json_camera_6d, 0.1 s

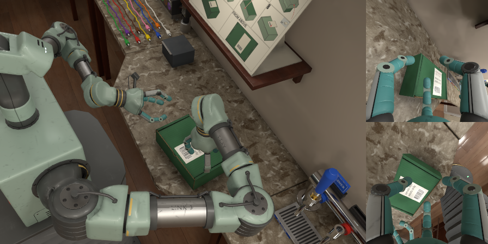R 68 107 1102, 1 59 81, -83 46 -32, 71, tips 0 -43 147, 38 22 146, -38 22 147. L -70 -58 1256, 88 13 45, 43 -62 -65, 60, tips 0 38 147, 32 -19 147, -33 -19 147. Base. Camera 1075, 7 -63 -77
{"right": {"position": [0.068, 0.107, 1.102], "rotation": [0.562, 0.667, -0.490, -0.827, 0.459, -0.324], "gripper": 0.071, "thumb": [0.000, -0.043, 0.147], "index": [0.038, 0.022, 0.146], "middle": [-0.038, 0.022, 0.147]}, "left": {"position": [-0.070, -0.058, 1.256], "rotation": [-0.194, -0.772, 0.606, 0.429, -0.622, -0.655], "gripper": 0.060, "thumb": [0.000, 0.038, 0.147], "index": [0.032, -0.019, 0.147], "middle": [-0.033, -0.019, 0.147]}, "base": [0.000, 0.000, 0.000]}

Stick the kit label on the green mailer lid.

{"right": {"position": [0.094, 0.134, 1.065], "rotation": [0.562, 0.666, -0.491, -0.827, 0.458, -0.326], "gripper": 0.070, "thumb": [0.000, -0.043, 0.147], "index": [0.038, 0.022, 0.147], "middle": [-0.037, 0.022, 0.147]}, "left": {"position": [-0.078, -0.089, 1.268], "rotation": [-0.194, -0.772, 0.605, 0.430, -0.621, -0.655], "gripper": 0.060, "thumb": [0.000, 0.038, 0.147], "index": [0.032, -0.019, 0.147], "middle": [-0.033, -0.019, 0.147]}, "base": [0.000, 0.000, 0.000]}
